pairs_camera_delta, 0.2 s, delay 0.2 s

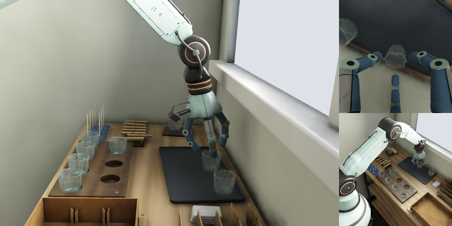R 106 87 918, 19 94 28, -6 -27 96, 61, tips 0 -38 147, 33 20 147, -33 19 147. Base. Camera 390, 4 -96 -26

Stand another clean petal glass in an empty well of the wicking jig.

position x=+3 y=+27 z=+8 rotation rx=+0.0 ry=+0.0 rz=-0.1 grip=-1 thumb thumb_x=+0 thumb_y=+0 thumb_z=+0 index index_x=+0 index_y=+0 index_z=+0 middle middle_x=+0 middle_y=+0 middle_z=+0
